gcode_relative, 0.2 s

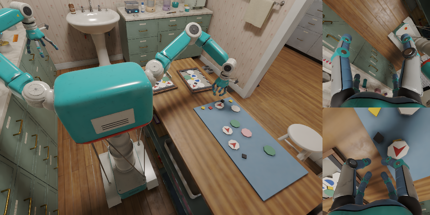R -50 -704 81, 0 0 -100, -26 97 0, 36, tips 0 -25 123, 24 0 123, 0 25 123, -24 0 123. L 498 282 274, 0 0 -100, 0 -100 0, 126, tips 0 73 123, 73 0 123, 0 -73 123, -73 0 123. Base. Camera -598 10 768, 60 -32 -74, -41 -91 6

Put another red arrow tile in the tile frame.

T1 G91 G1 X-2.1 Y0.5 Z-0.4 A0.0 B0.0 C0.0 S38.1
T1 M100 (thumb) 0.0 -2.3 0.1
T1 M100 (index) 2.9 0.0 -0.2
T1 M100 (middle) 0.0 2.7 0.1
T1 M100 (ring) -2.6 0.0 0.1
